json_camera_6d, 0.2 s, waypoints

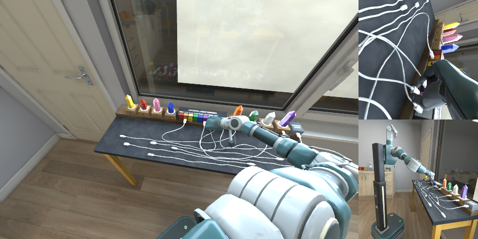R 195 53 808, 9 19 98, -98 -15 12, 6, tips 14 31 125, 16 59 126, 6 45 64, -10 43 57, -22 42 52. Base. Head -35 48. Camera 694, 0 -67 -75
{"arm": {"position": [0.195, 0.053, 0.808], "rotation": [-0.165, 0.970, -0.178, -0.983, -0.145, 0.116], "gripper": 0.006, "thumb": [0.014, 0.031, 0.125], "index": [0.016, 0.059, 0.126], "middle": [0.006, 0.045, 0.064], "ring": [-0.010, 0.043, 0.057], "little": [-0.022, 0.042, 0.052]}, "base": [0.000, 0.000, 0.000], "head": [-0.608, 0.839]}

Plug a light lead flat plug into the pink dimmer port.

{"arm": {"position": [0.194, 0.052, 0.809], "rotation": [-0.166, 0.970, -0.179, -0.982, -0.147, 0.116], "gripper": 0.000, "thumb": [0.016, 0.041, 0.122], "index": [0.017, 0.050, 0.123], "middle": [0.006, 0.045, 0.063], "ring": [-0.010, 0.043, 0.057], "little": [-0.022, 0.042, 0.052]}, "base": [0.000, 0.000, 0.000], "head": [-0.608, 0.838]}
